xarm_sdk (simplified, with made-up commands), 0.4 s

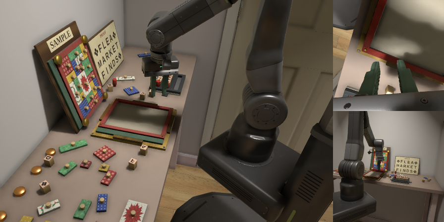R 359 145 91, 0 -1 -100, 43 90 0, 27. Camera -216 677 575, 57 -58 -58, -67 -74 7
arm.set_servo_cartesian([359.0, 145.4, 90.9, -179.7, 0.4, 154.7])
arm.set_gripper_position(206)

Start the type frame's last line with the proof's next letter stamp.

arm.set_servo_cartesian([293.9, 237.9, 90.0, -179.9, -0.2, 175.0])
